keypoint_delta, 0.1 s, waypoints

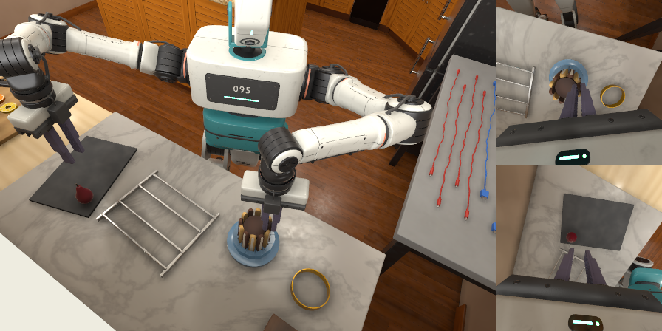R -408 562 482, 0 100 0, 27 0 96, 27. L 81 622 329, 4 100 -1, 98 -4 -18, 9. Base. Camera 1618, 4 77 63, 100 -5 0

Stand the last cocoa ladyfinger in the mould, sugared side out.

R499500500503500500503500500 L500506500496501501504500499 B501500500
